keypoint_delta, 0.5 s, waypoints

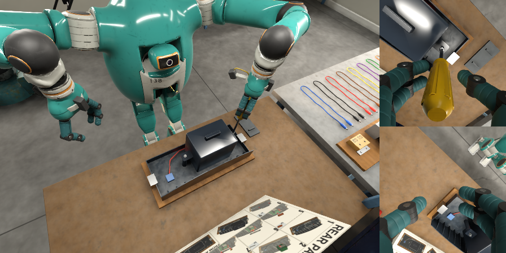R -252 447 281, 0 100 0, 30 0 95, 40, tips 0 -29 145, 12 28 147, -12 28 146. L 209 476 398, -2 100 -1, 41 1 91, 36, tips 0 27 145, 12 -25 146, -12 -27 147. Base. Camera 742, 5 83 55, 100 -6 0

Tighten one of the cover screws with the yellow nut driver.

R500500500502500504499500495t500500500i500500500m500500500 L498500499465500506537500491t500500500i500498499m500499500 B500500500
